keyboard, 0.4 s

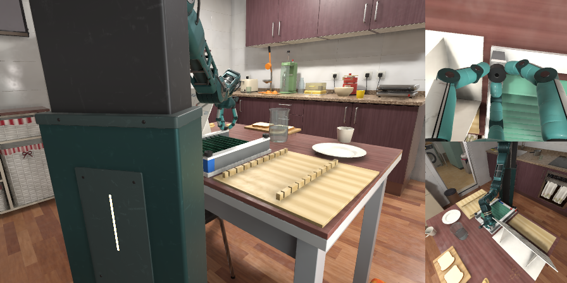R 55 233 1147, -2 100 6, 33 6 -94, 26, tips 0 -20 153, 20 12 153, -18 10 153. Base. Camera 322, -1 26 97, 100 2 0

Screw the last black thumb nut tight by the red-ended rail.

> a1 e1 z5 thumb 0 -4 1 index 4 3 1 middle -6 4 1
